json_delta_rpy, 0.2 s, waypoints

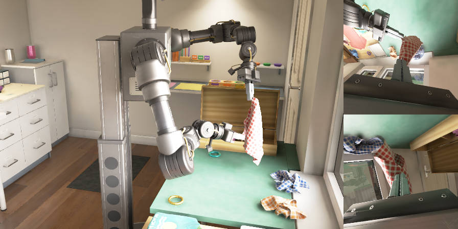R 452 -56 188, 83 45 -32, -48 88 -1, 2. L 490 -7 353, 5 -45 -89, 72 63 -28, 2. Base. Camera 209 -1473 742, -4 95 -31, 100 4 1

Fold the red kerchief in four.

{"right": {"position": {"x": 1.1, "y": -20.8, "z": 16.6}, "rotation": {"roll": -2.2, "pitch": 4.3, "yaw": 8.0}, "grip": 0.03}, "left": {"position": {"x": 1.2, "y": 5.9, "z": -2.4}, "rotation": {"roll": -0.3, "pitch": -3.0, "yaw": -5.5}, "grip": 0.03}, "base": {"forward": -0.2, "left": 0.0, "turn_left": 0.0}}
